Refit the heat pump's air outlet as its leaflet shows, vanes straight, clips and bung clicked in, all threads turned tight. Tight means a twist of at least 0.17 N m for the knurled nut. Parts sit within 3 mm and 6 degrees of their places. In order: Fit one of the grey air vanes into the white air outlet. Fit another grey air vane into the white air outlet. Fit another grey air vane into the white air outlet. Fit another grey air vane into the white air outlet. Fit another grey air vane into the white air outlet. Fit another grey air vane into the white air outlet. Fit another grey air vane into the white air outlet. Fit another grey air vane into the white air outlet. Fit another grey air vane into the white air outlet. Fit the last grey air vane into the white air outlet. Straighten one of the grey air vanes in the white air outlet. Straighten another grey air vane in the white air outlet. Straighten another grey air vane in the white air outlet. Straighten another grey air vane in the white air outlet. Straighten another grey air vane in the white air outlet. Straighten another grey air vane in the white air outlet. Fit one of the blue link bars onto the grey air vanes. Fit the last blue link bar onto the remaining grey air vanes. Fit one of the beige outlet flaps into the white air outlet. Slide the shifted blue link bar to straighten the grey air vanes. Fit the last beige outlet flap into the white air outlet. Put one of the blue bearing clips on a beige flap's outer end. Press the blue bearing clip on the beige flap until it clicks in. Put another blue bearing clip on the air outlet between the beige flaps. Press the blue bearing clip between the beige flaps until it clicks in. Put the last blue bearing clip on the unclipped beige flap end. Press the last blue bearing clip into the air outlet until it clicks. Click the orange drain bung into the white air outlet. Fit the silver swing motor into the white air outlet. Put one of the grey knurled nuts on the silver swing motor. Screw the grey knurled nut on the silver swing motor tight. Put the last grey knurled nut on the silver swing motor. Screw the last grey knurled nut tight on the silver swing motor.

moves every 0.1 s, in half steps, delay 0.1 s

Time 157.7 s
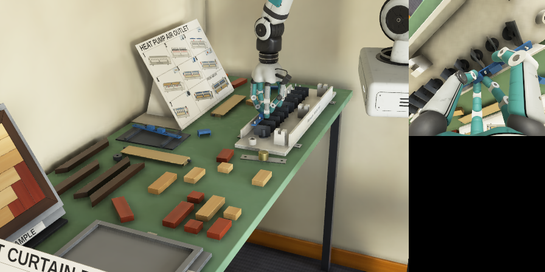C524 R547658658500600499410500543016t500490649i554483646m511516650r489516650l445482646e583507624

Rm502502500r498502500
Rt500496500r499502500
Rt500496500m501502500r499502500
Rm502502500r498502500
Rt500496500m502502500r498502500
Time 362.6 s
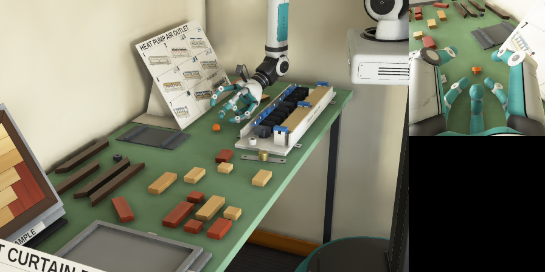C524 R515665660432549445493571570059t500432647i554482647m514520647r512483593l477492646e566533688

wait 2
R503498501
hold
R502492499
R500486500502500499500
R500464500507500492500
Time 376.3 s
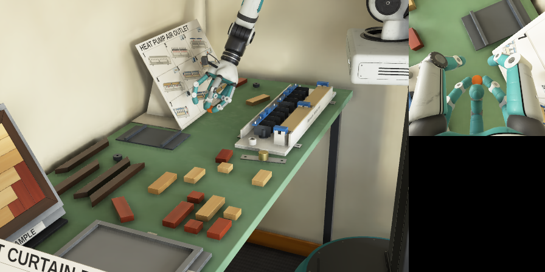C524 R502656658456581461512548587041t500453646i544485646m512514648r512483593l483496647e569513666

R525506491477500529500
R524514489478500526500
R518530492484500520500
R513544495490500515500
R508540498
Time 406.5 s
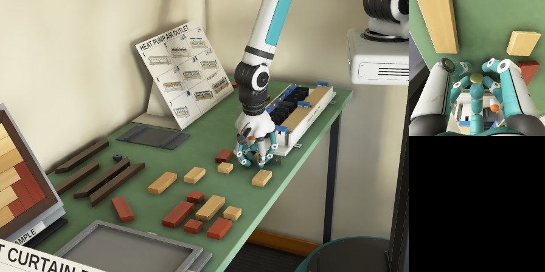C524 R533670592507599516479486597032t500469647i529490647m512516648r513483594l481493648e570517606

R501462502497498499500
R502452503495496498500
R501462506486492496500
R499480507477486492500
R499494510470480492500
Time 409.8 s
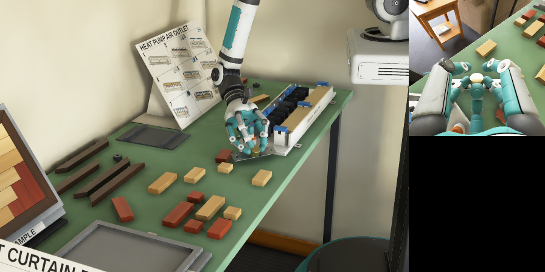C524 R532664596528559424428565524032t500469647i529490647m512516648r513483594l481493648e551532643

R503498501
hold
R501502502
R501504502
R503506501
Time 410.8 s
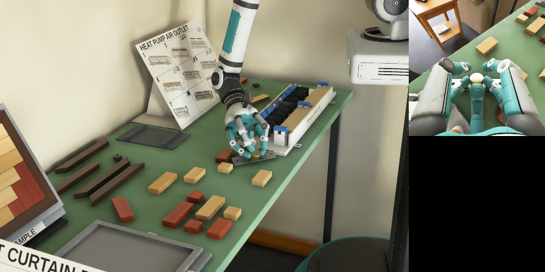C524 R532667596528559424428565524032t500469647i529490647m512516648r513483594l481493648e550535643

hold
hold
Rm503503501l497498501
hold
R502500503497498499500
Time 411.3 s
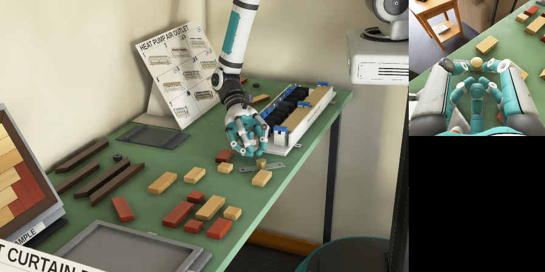C524 R532668596528559424428565524028t500469647i529490647m507511645r513483594l487496645e549535643

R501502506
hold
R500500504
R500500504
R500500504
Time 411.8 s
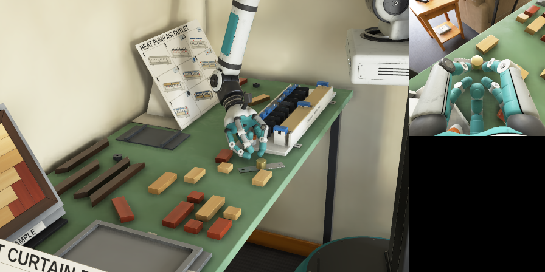C524 R531668597529558424428566523031t500469647i529490647m511515647r513483594l483494647e549536644

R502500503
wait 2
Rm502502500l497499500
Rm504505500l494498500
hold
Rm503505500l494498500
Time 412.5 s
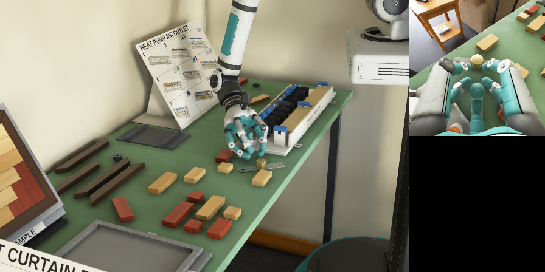C524 R531669597529558424428566523032t500469647i529490647m512516647r513483594l481494647e549537644

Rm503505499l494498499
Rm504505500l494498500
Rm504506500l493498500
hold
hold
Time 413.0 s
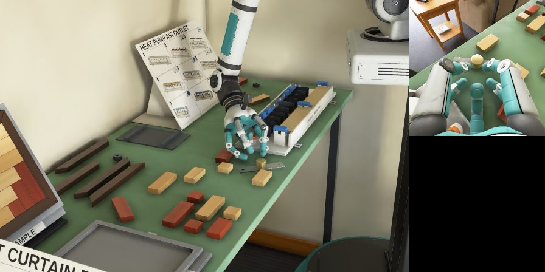C524 R531669597529558424428566523039t500469647i529490647m518525646r513483594l471490646e549537644

hold
R501492506
R497484511
R496474518
R495468524
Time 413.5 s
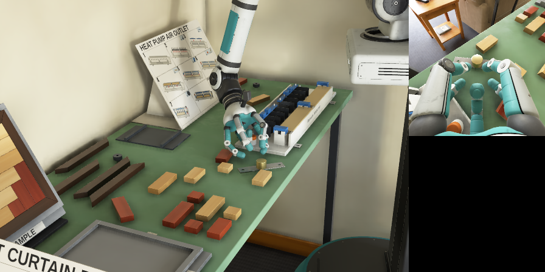C524 R531666599529558424428566523041t500469647i529490647m519526646r513483594l469490646e550534645

R493464525
R493464525
R495470519
R497480515
R499490507
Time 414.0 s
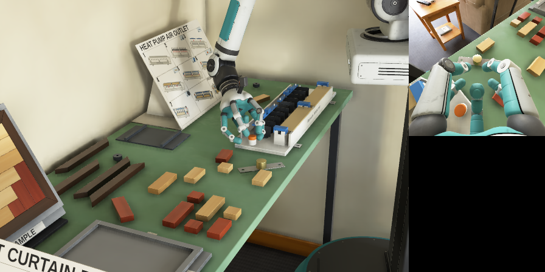C524 R529658604529558424428566523041t500469647i529490647m519526646r513483594l469490646e553529648

hold
hold
hold
R501488502503500501500
R503476501506500503500
R503454501513500507500
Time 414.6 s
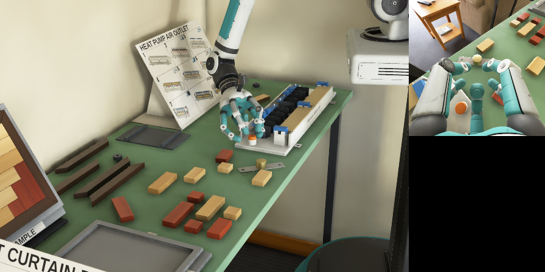C524 R528657605529559424428566523041t500469647i529490647m519526646r513483594l469490646e554528648

R503438501521500509500
R502440499529500511500
R503456498534500511500
R503476498535500513500
R503490498535498513500
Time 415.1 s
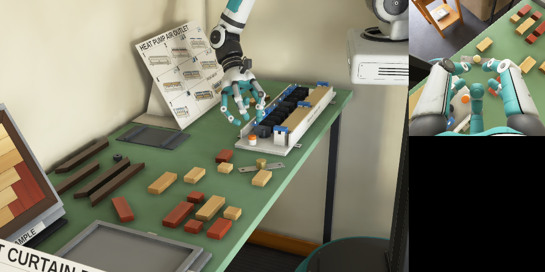C524 R528644605522578441423551538041t500469647i529490647m519526646r513483594l469490646e570508641

R502494499535498513500
R502496499536500514500
R504498500536500514500
R505496497536500514500
R503496498535500513500
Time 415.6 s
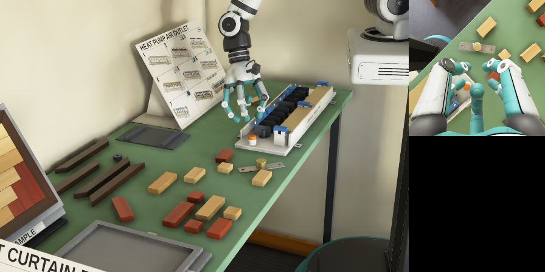C524 R528644605512595470418526550041t500469647i529490647m519526646r513483594l469490646e579500632

R503496498535500513500
R504498500532500512500
R502498499526500510500
R500498500517500506500
R500498500509500504500
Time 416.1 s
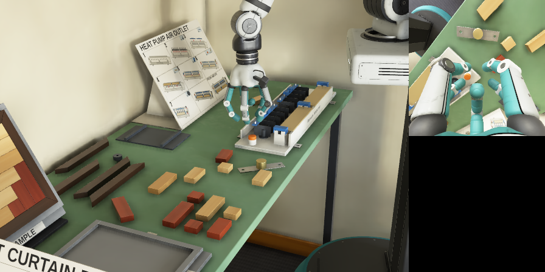C524 R528644605502600496416504554041t500469647i529490647m519526646r513483594l469490646e584499626

hold
R504498503
hold
hold
R503498501t500499500i501500500m500499501r493509523l501500501
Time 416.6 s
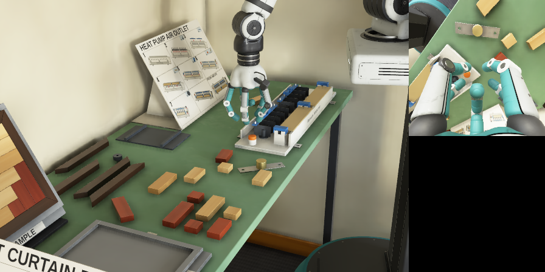C524 R528644605501600500416500554041t500469647i529490647m519526646r513483594l469490646e584499625

Rt500496500i504499500m502502501r467545553l498499501
Rm502502500r468544548l498499500
hold
Rr488517507
hold
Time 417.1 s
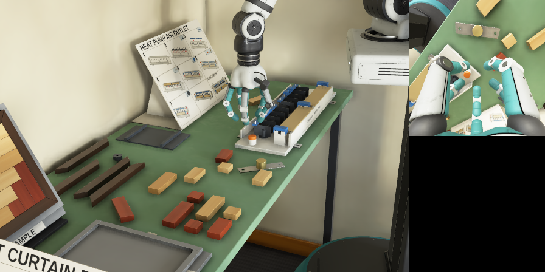C524 R528644605501600500416501554052t500465647i533489647m520528647r481526646l467489647e584499625

hold
hold
R507500492500492500500t500497500i503499500m502502500r498503500l497499500
R511506475500482500500t500496500i504499500m502503500r497503500l496499500
R522528446500460500500m502503500
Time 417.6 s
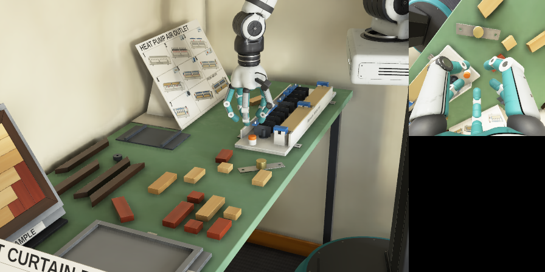C524 R529644604501600500414501551056t500464647i534489647m521529647r479529647l466489647e584499625

R529550422498440501500
R531568421498440501500
R526572437500452500500
R515554466500472500500
R508528491498490501500
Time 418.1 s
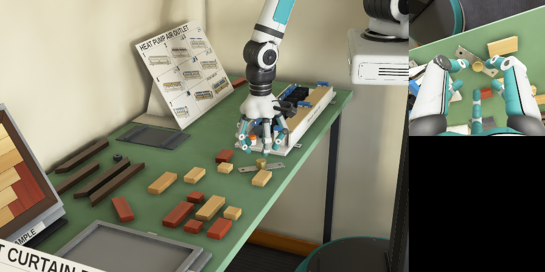C524 R535660586501600501400501508062t500461647i537488647m523531647r477531647l463488647e578507612

R503508501
hold
hold
R503506501t500504500i496501500m498497500r502497500l503501500
R504514500t500508500i492502500m496494500r504495500l507502500
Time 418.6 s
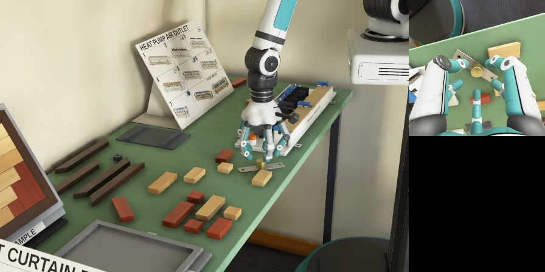C524 R536663585500600500400500506061t500462647i536488647m523531647r477531647l464488647e576510609

R504522500t500510500i490503500m494492500r506492500l509503500
R504526503t500506500i494502500m497496500r503496500l505502500
R504522503t500505500i495502500m497496500r503496500l505502500
R503516501t500503499i496501498m498497499r502498499l503501499
R503508501t500507498i490503496m494492497r506493497l509503497
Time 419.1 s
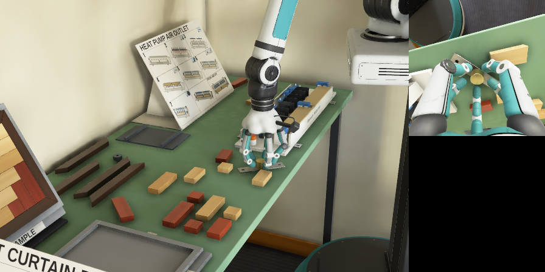C524 R536669585500600500400500506042t500472647i527491647m518524647r482524647l472491647e573513608

Rt500501500i499500500m499498500r502498500l502500500
Rt500502499i497501499m498497499r502497499l504501499
Rt500497501i504499502m501502502r499502502l498499502
Rt500500501i501500501m500501501r500500501l499500501
Rt500504501i497501501m498498501r502498501l502501501
Rt500508500i493502500m496494500r504494500l507502500
Rt500511500i490503500m494491500r506492500l510503500
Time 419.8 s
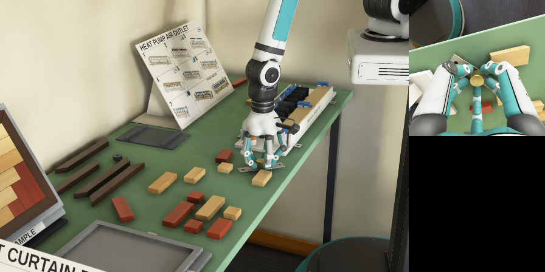C524 R536669585500600500400500506034t500476647i523492647m515521647r485521647l476492647e573514607

Rt500505500i490503500m494491500r507491500l511504500
Rt500501499i499501499m499498499r501498499l502501499
Rt500506495i493503494m495493494r505492494l508503494
Rt500512493i486505490m490487490r509487490l514505490
Rt500514492i482506488m488484488r512484488l518506488
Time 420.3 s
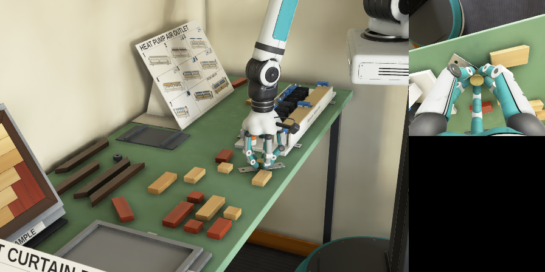C524 R536669585500600500400500506024t500481647i518494647m512516648r488517648l481494647e573514607

Rt500513493i483506490l518506490
Rl517506490
hold
hold
R502490503
R501480506
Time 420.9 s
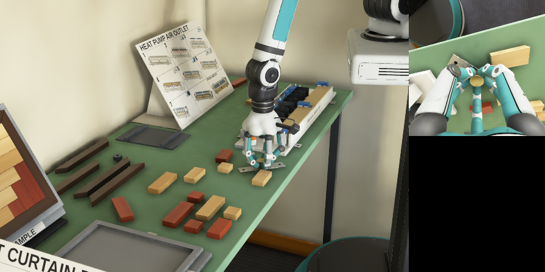C524 R536669585500600500400500506022t500482646i517494646m512515647r488517647l482494646e573514607

R501456522
R499432544500504500500
R498414577498510501500
R499412604500512500500
R502430618500514500500
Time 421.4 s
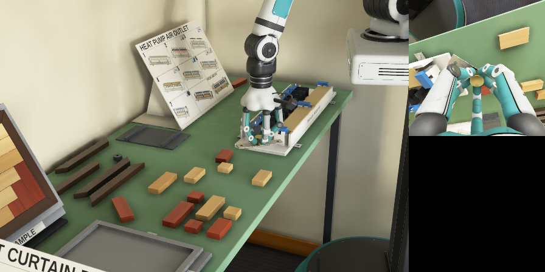C524 R535651601500600499401500512022t500482646i517494646m512515647r488517647l482494646e583500621

R507456622502516499500
R511478625502516499500
R515492625502514499500
R519498623502514499500
R523500622503514501500
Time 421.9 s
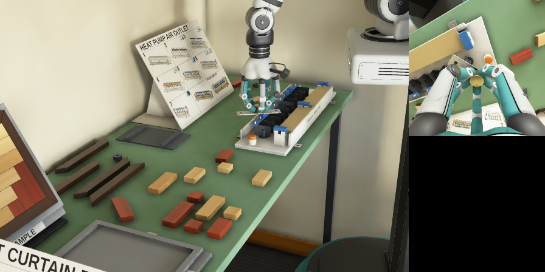C524 R538645633500600499403501525022t500482646i517494646m512515647r488517647l482494646e589494638

R529500621503516501500
R535500618502516499500i484506491m488486490r511484489
R536498617502514499500
R541500617503514501500
R547500616503516501500
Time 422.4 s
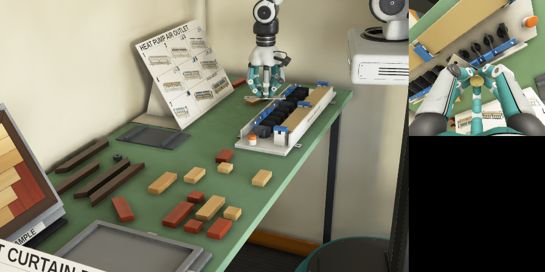C524 R546645662500600499407500537022t500482646i517494646m512516647r488516647l482494646e592493649

R552500613502516499500
R556500611502516499500
R559500609502514499500
R564500606502514499500
R568500604502516499500
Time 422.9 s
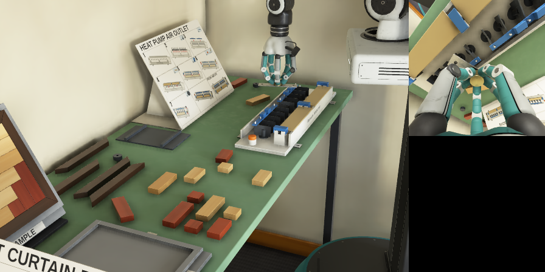C524 R562645694500600499414500551022t500482646i517494646m512516647r488516647l482494646e600493665

R571500602502516499500
R575500600502514499500
R579500595502514499500
R583502594503516498500
R584512588503516498500
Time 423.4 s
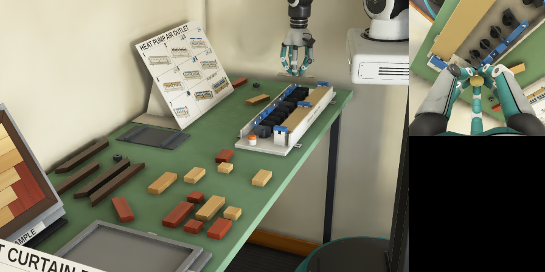C524 R582645720499600499422500563022t500482646i517494646m512516647r488516647l482494646e608495677

R580526581502514499500
R563548563501510497500
R545562543501506497500
R523552521502504499500
R509532508
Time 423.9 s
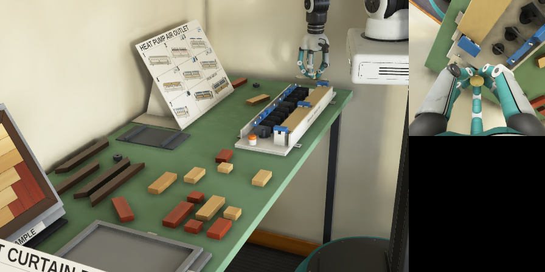C524 R597656735500600499428500569022t500482646i517494646m512516647r488516647l482494646e612501690

R502514499
hold
hold
R500498500
Rt500512494i485507491m487486489r511483488
hold
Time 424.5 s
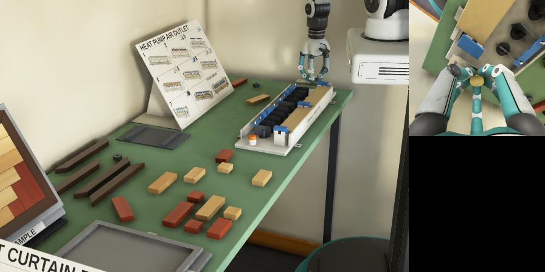C524 R597659735500600500428500569022t500482646i517494646m512516647r488516647l482494646e611504694

hold
R498500497
hold
hold
R502498499
